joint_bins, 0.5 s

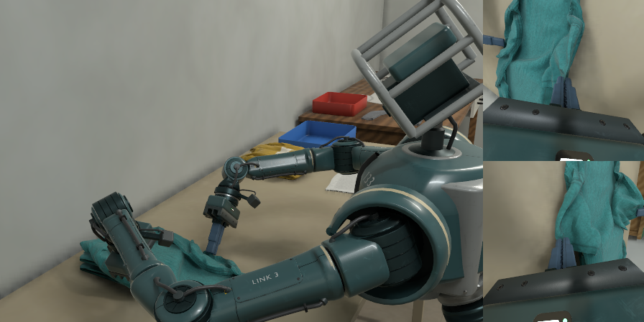R joints 75 39 -82 79 -68 64 -151, 537 -109 24, -1 62 -79, -1 79 62, 2. L joints 68 36 -58 79 91 -87 -142, 546 150 67, 0 -47 -88, -2 88 -47, 3. Torso joints 281. Base. Camera -121 1066 676, 42 -86 -30, -90 -44 0

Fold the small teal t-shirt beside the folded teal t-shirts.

128 128 128 128 128 128 128 5 149 120 121 151 122 107 168 2 128 128 128 128
